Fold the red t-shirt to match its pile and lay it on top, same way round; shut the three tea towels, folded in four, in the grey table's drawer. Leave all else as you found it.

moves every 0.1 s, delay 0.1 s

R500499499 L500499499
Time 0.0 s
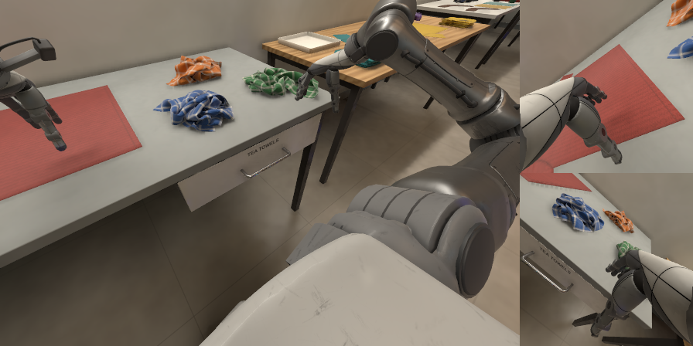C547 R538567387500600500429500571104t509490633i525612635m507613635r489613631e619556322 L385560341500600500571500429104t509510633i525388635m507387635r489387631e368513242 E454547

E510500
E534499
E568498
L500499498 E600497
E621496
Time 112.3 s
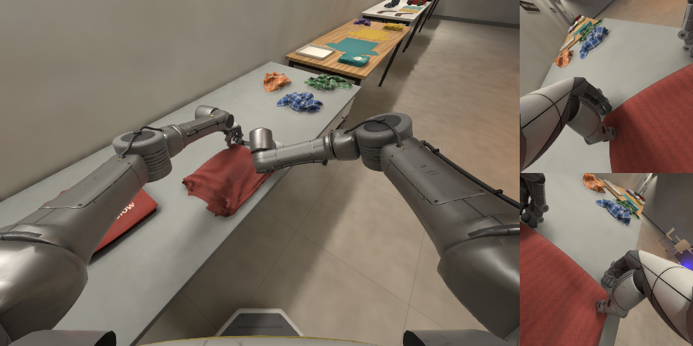C549 R508651400500600500553500585034t514526634i525576635m507576635r489577631e565566333 L466652433500600500443500418034t514475634i525424636m506424636r489424631e430574331 E500549

L500499496
hold
Rt500500499
hold
Rt500502500i500499500m500498500r500499500 Li500503500m500503500r500502500
R500499498500501500500t500503501i500495500m500495500r500495500 Lt500497501i500506500m500506500r500505500
L500498495i500506500m500506500r500505500
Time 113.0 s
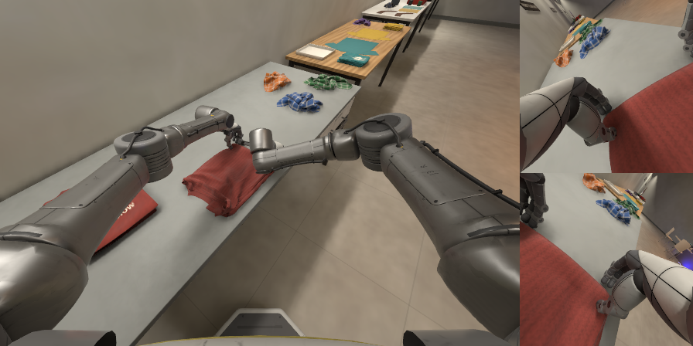C549 R508651400500600500553500585033t515526634i525576635m507575635r489576631e564566333 L466652433500600500443500418033t514475634i525426636m506426636r489425631e430575331 E500549

R499499498t501504500i500495500m500495500r500495500 L499498495t501496500i500507499m500506499r500505500
R499499498t501505500i500495500m500495500r500495500 L499498495t501494500i500507500m500506500r500505500
R499499497t501505500i500495500m500495500r500495500 L499499495m500505500r500505500
Rt501505500i500495500m500495500r500495500 L499499495t501495500i500505500m500505500r500506500
R500500498t501505500i500495500m500495500r500495500 L500500495t501494500i500507500m500506500r500506500
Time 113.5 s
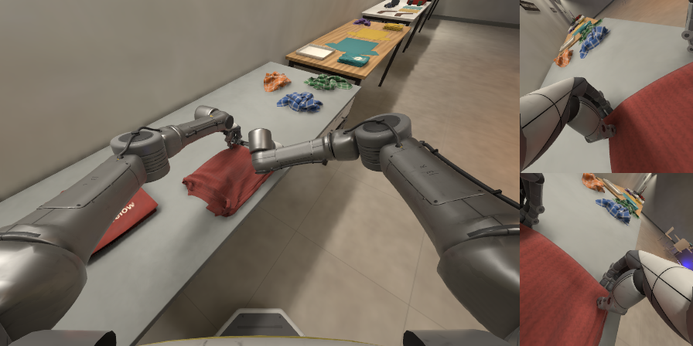C549 R507651400500600500554500584018t516532635i525567636m507566635r489568631e564566333 L465652432500600500443500418018t515470635i525435636m506435636r489434632e428575331 E500549

R500501498t501505500i500495500m500495500r500495500 L500500495t501494500i500507500m500506500r500506500
R500501498t501506500i500494500m500495500r500495500 L500500495t501493499i500507499m500506499r500506500
R500500498t501506500i500494500m500494500r500495500 L499500495t501492499i500508498m500506499r500506500
R499500497t501507500i500493500m500494500r500495500 L499500495t501496499i499508498m500506499r500506500
R499501498t501508499i500492499m500494499r500495500 Lm500506499r500506500
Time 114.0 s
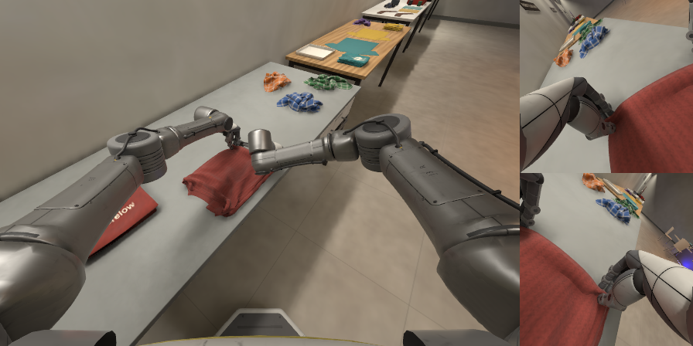C549 R507651399500600500554500584006t516537635i525561636m507559636r489559631e564567333 L465652432500600500443500418007t516466635i526443636m507443636r489443632e426575331 E500549

R500501498t502509499i499491498m500493499r500495500 Lt501494499i499502499m500501499
Rt501510497m500496498r500494500 L500500496t502484496i498506498m499503498
Rt503520493i497487495m499493496 L500501496t503475492i497511495m499506497
R500502499t504530488i495483493m499490495 Lt504469488i496515493m499508496
Rt504532487i495482492m499489495 Lt503471489
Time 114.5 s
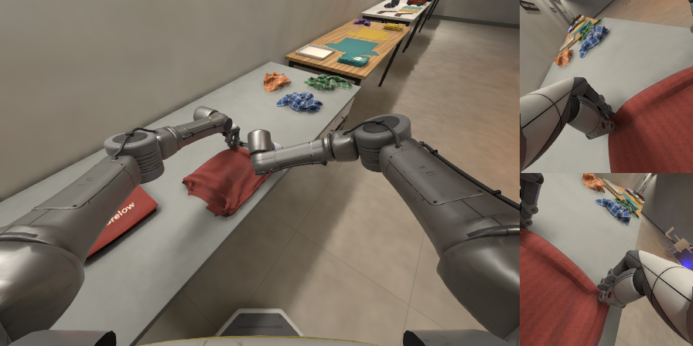C549 R507651399500600500554500584001t517539636i526556636m507557636r489551631e564567333 L465652432500600500443500418003t516464635i525445636m506444636r489448632e425575331 E500549

Rt504532487i495481492 Lt503472489
Rt504532487 Lt503473489i498516493m500508496
Rt504532487 Lt503473489m500509496
Rt504532487i493484493 Lt503473489
Rt504532487 L500500497t503473489
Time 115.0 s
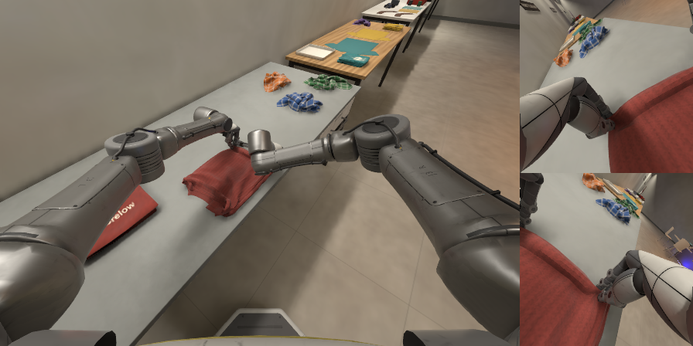C549 R507651399500600500554500584000t517540636i529553636m507557637r489551631e564567333 L465652432500600500443500418002t516462634i520444636m506444636r489448632e425575331 E500549

Rt504532487m499488494 Lt503473489
R500501498t504532487 Lt503473489
Rt504532487m498488494 Lt503473489
R500500498t504532487 L500499497t503473489
R500496498t504532487 L500494496t503473489
R499490497t504532487 L499488495t503473489
R498482495t504532487 L497480493t503473489
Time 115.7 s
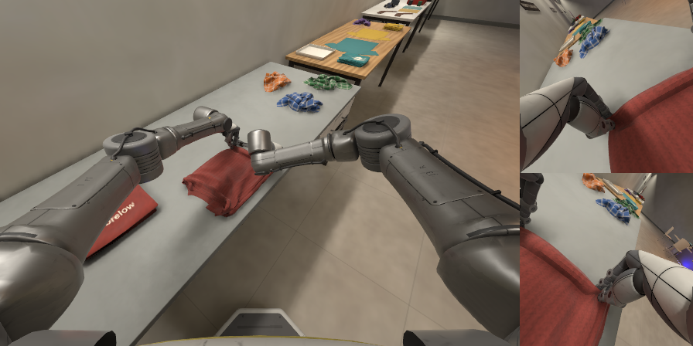C549 R507650399500600500554500584000t517540636i530553635m506557637r489551631e565566333 L465651431500600500443500418002t516462634i520444636m506445636r489448632e422574331 E500549

R497476494500499500500t504532487 L496474492t503473489
R497474493t504532487 L495472491t503473489
R496475492t504532487e500485503 L495472492t503473489
R496475493501500500500t504532487 L495473492501500499500t503473489
R495475493502500499500t504532487 L495474491502500499500t503473489
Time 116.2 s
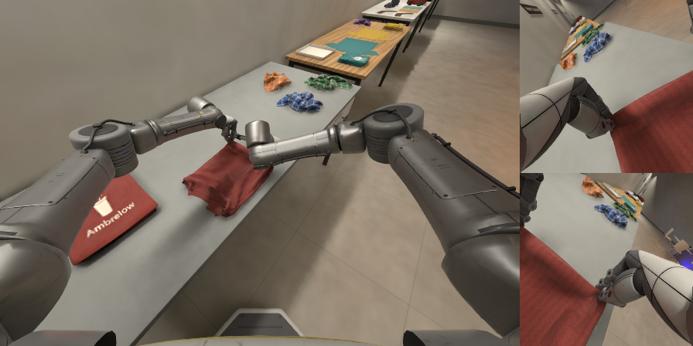C549 R505640396500600500553500585000t517540636i530553635m506557637r489551631e567560334 L463640428500600501443500418002t516462634i519444636m506445636r489448632e411568330 E500549

R495475492t504532487 L494474491502499499500t503473489e482486497
R494475492501499499500t504532487 L494473491502499498500t503473489
R494475492502499498500t504532487 L493474491t503473489
R494475492t504532487e494485502 L493475490501500498500t503473489
R494475492502500499500t504532487 L493475490502500498500t503473489
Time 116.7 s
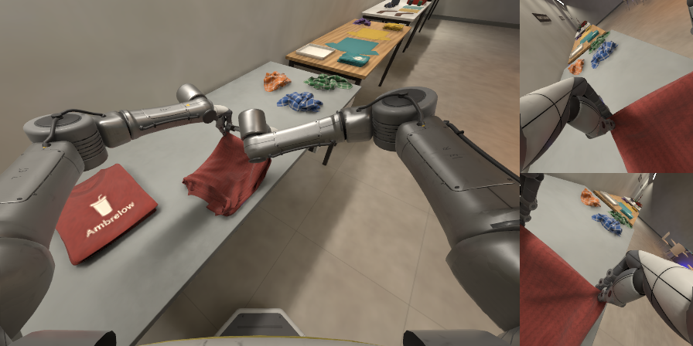C549 R502625392502600504552495585000t517540636i530553635m506557637r489551631e567550335 L459625424502600504443505418001t516462634i519444636m506445636r489448632e396559326 E500549

R493474492502499499500t504532487 L492475490t503473489
R493475491502499498500t504532487 L492476489501499499500t503473489
R493476491t504532487 L493476490502499499500t503473489
R494481492501500499500t504532486 L494481491t503473489
R496486494t504532486 L495486493501500499500t503473489
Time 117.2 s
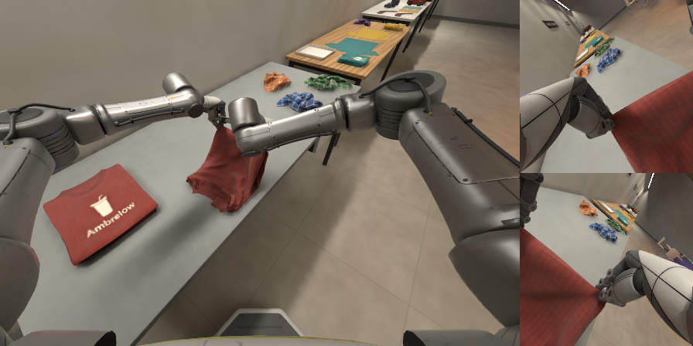C549 R498613388504600508551491585000t517541636i530553636m506557637r489551631e566544335 L455613420504600508445510417001t517462634i519444636m506445636r489448632e387554322 E500549

R499492497t504532486 Lt503473489
Rt504532487 L501497498t503473489
Rt504532487 L502499499t503473489
Rt504532487 Lt503473489
Rt504532486 Lt503473489
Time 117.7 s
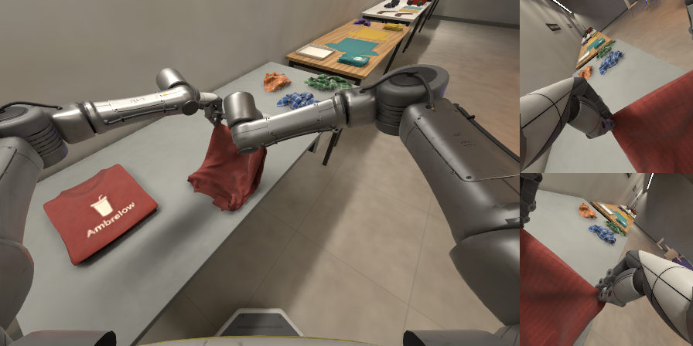C549 R497610388505600508551491585000t517541636i530553636m506557637r489551631e565543335 L454611419505599509445510417001t517462634i519444636m506445636r489448632e386554321 E500549

Rt504532486 Lt503473489
R500499498t504532486 L501499499t503473489
R501499498t504532487 L501500500t503473489
Rt504532487 Lt503473489
Rt504532487 Lt503473489
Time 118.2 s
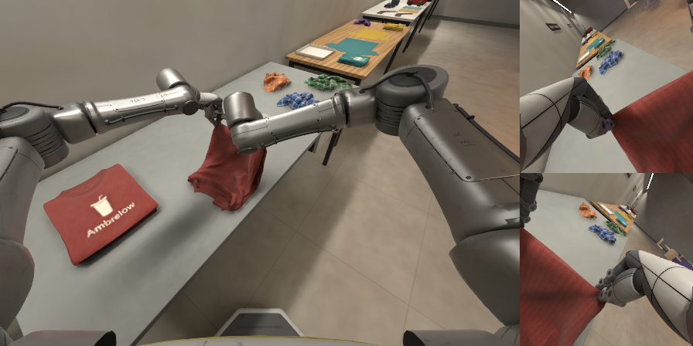C549 R497610387505600508551491585000t517541636i530553636m506557637r489551631e565543335 L454611419505599509444510417001t517462634i519444636m506445636r489448632e386554321 E500549

Rt504532486 Lt503473489
Rt504532486 Lt503473489
Rt504532486 Lt503473489
R500496498t504532487e498496500 L501496498t503473489e503501502
R499491497501499500500t504532487 L499491496501499499500t503473489e498496499
R498484496502498499500t504532486 L497483493501498499500t503473489e495493498
R497475495503497499500t504532486 L494475491502497499500t503473489e491491495
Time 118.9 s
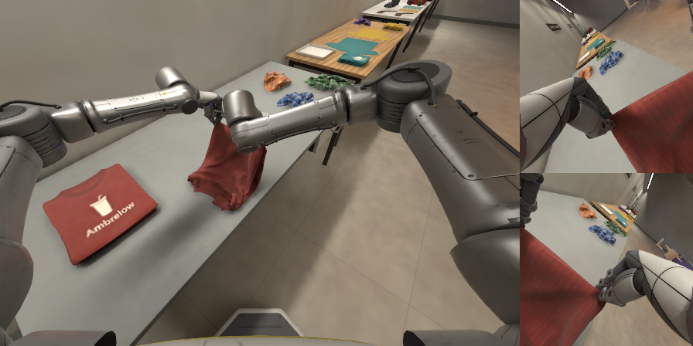C549 R497609387505600508551490586000t517541636i530553636m506557637r489551631e565541335 L454609418506599509445511417001t517462634i519444636m506445636r489448632e385553321 E500549

R497472494503497499500t504532486 L493472490503497499500t503473489e488490492
R497470495503497498500t504532487 L493470490503497498500t503473489
R498472496503497498500t504532487 L494472490503497498500t503473489
R499472498503496499500t504532487 L494472491503497498500t503473489
R499474498503496499500t504532486 L495474491502497498500t503473489
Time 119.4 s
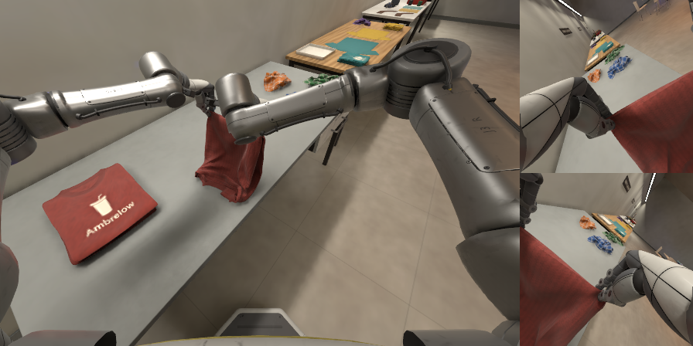C549 R495593386507599515545483588000t517541636i530553636m506557637r489551631e566531334 L449593414508598515451517415001t517462634i519444636m506444636r489448632e376546315 E500549

R499474498503497498500t504532486e499483498 L496474491503496499500t503473489
R500475498503497498500t504532486 L497475492503496499500t503473489
R500477498503497499500t504532487 L496477493503497498500t503473489
R500478499503496499500t504532487 L498478494503497498500t503473489
R500478500503495499500t504532487 L498478494503495499500t503473489
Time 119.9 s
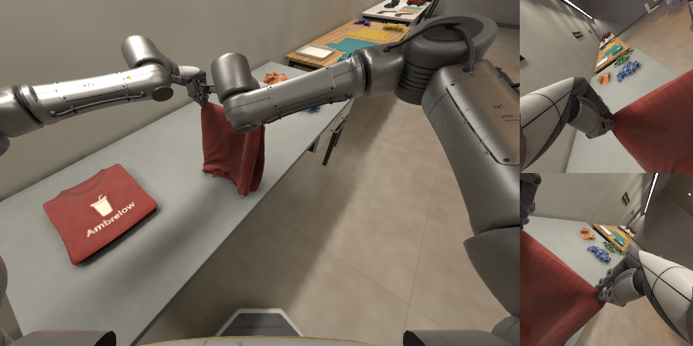C549 R494581386509597521539478589000t517541636i530553636m506557637r489551631e567524333 L447581411510597521457524413001t517462634i519444636m506444636r489448632e372542311 E500549

R501479500503494499500t504532487 L499479494502494499500t503473489
R503480501503493499500t504532486 L501480494502493499500t503473489
R504481502503492500500t504532486e510490496 L501480495503492499500t503473489
R504481504503492500500t504532486e513489495 L502481495503492500500t503473489
R505481505503492500500t504531487 L502481494503492500500t503473489i502517493
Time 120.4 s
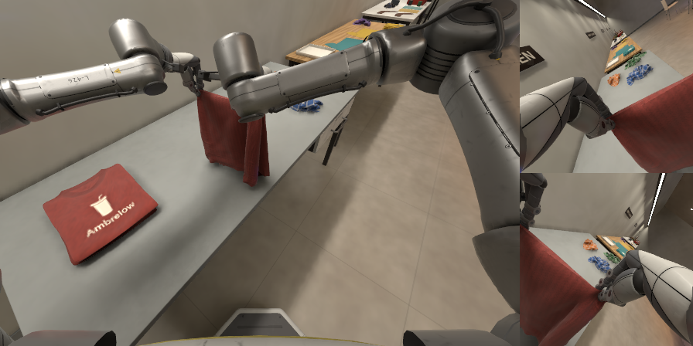C549 R494571387507596527527472592000t517542635i530553636m506556637r489551631e572518331 L446571409509596527469529410001t517461634i519444636m506444636r489448632e370540309 E500549

R507482506503492500500t504530487 L504481493503492500500t503473489
R508482508503492500500t504530487 L504482494503492499500t503473489
R509483510503492500500t504530487 L505483494503492499500t503473490i494514494
R509484511503491500500t504530487 L505484493503492500500t503473489
R511484511503491500500t504530487 L505485493503492500500t503473489m499511494
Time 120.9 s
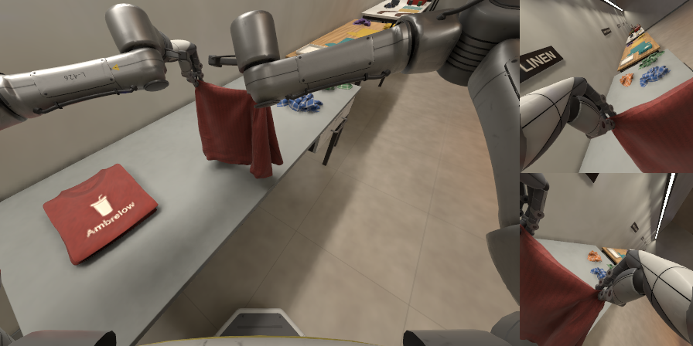C549 R497562392504594533513467594000t517543635i530553636m506556636r489551631e580515328 L447562407506594534483534408001t517461634i525445636m506443637r489448632e371539310 E500549

R511485512503492500500t504530487 L506485493502492500500t503473489i498517493e507493506
R511486513503492500500t504530487 L507486493502492500500t503473489i499518493
R511488512503492500500t504530487 L506487494503492500500t503473489
R510491510503494500500t504530487 L505491495502494500500t503473489
R507494507502496500500t504530487 L504493496501496500500t503472489
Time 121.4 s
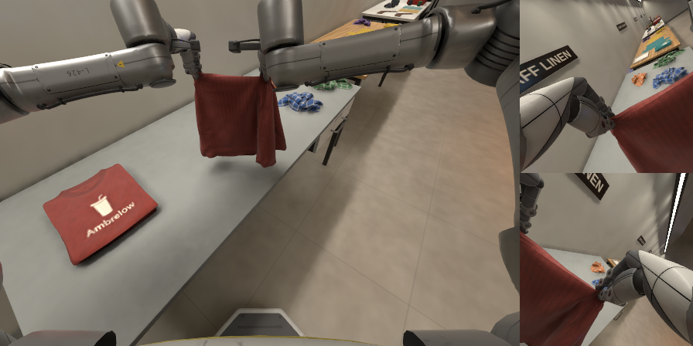C549 R502555400499593537499463593000t517543635i530553636m506556636r489551631e588515325 L449555404501592539496539408001t517461634i524445636m506444636r489448632e374536313 E500549

R503496502t504530487 L502496498t503472489
Rt504530487 Lt503472489
Rt504530487 Lt503472489
Rt504530487 Lt503472489
Rt504530487 Lt503472489m500511495
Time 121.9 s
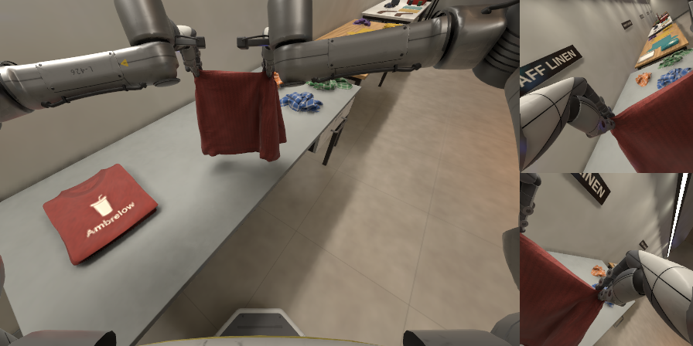C549 R503554401499592538496462592000t517543635i530553636m506556636r489551631e589515325 L450554404500592539499539408001t517461635i524445636m506444636r489448632e375536313 E500549

Rt504530487 Lt503472489
Rt504530487 Lt503472489
Rt504530487 Lt503472489
Rt504530487 Lt503472489i497517493
Rt504530487 Lt503472489
